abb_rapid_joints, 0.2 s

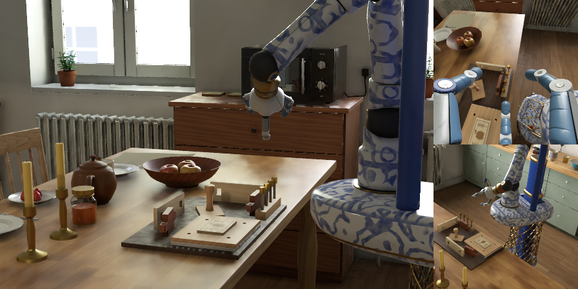R joints 61 -11 105 130 -44 68 -110, 367 69 301, 41 -68 -62, -89 -15 -43, 82, tips 0 -54 147, 40 23 147, -40 23 147. Torso joints 519. Base. Camera -652 1617 586, 60 -78 -19, -79 -61 -1
MoveAbsJ [60.6,-10.9,105.0,130.4,-43.7,67.9,-109.9], vmax, fine, tool0;
g_MoveTo 82.3;
Set_thumb [0.0,-54.3,147.0];
Set_index [40.3,23.3,147.0];
Set_middle [-40.3,23.3,147.0];
Set_torso [518.7];
Set_base [0.0,0.0,0.0];

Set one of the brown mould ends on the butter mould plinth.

MoveAbsJ [51.8,-0.6,99.1,128.3,-47.9,68.4,-109.0], vmax, fine, tool0;
g_MoveTo 64.5;
Set_thumb [0.0,-46.3,147.0];
Set_index [30.3,17.3,147.0];
Set_middle [-30.3,17.3,147.0];
Set_base [0.2,0.0,0.0];
